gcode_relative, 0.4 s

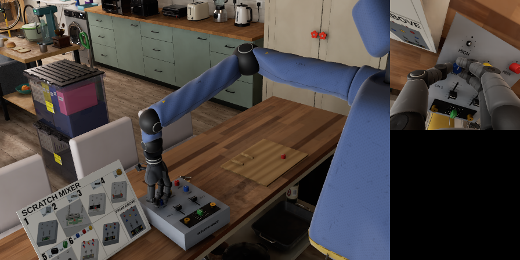R 795 168 101, 1 -3 -100, 28 -96 3, 7, tips 0 -15 175, 15 12 177, -15 18 178. Base. Camera -265 1044 1087, 62 -64 -45, -73 -68 -5

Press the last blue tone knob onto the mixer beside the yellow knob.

G91 G1 X0.1 Y-0.2 Z16.5 A0.3 B0.0 C0.0 S15.4
M100 (thumb) 0.0 -4.5 0.2
M100 (index) 0.0 4.4 0.2
M100 (middle) 0.0 3.9 0.2
